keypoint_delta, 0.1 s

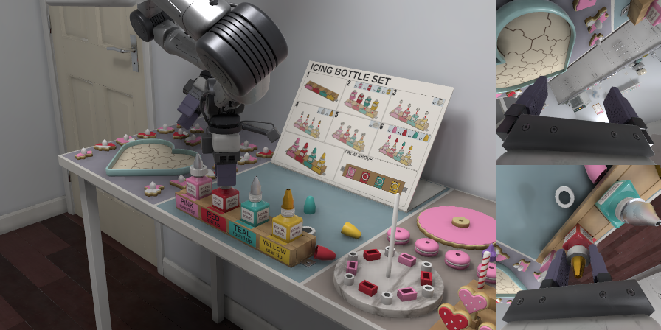R -46 459 1063, 0 100 0, 14 0 -99, 35. L -164 431 1389, -53 64 -56, 14 -59 -80, 94. Base. Camera 570, 0 38 93, 100 0 0

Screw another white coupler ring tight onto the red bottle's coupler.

R500502500523500489477500511 L500500500 B500500500
